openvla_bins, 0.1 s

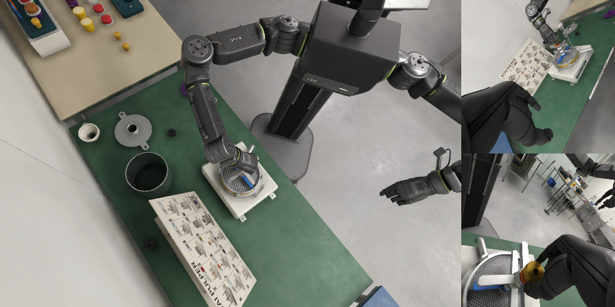R 51 41 915, -8 36 93, 100 0 8, 20, tips 12 16 104, 13 59 106, 5 36 62, -8 34 55, -18 33 50. L 483 117 791, -8 36 93, 97 -18 15, 22, tips 12 -15 104, 12 -63 105, 5 -36 62, -8 -34 55, -18 -33 50. Base. Camera 1844, 7 -36 -93

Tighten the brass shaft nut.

128 129 128 125 142 163 7 129 134 126 129 123 126 128 128 126 128 128 128 129 128 127 128 128 128 128 128 128 71 128 128 128 128 128 128 128 128 128 128 128 128 128 128 128 128 128 128
